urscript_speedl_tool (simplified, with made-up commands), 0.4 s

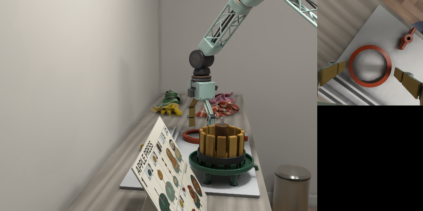R 191 512 1686, 0 100 0, 35 0 -94, 176. Base. Camera 558, 0 22 97, 100 1 0

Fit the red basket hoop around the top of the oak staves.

speedl(in_tool([0.000, 0.000, 0.063, 0.00, 0.00, 0.00]), a=5)
rq_move(0)
set_base([0.000, 0.000, 0.000])
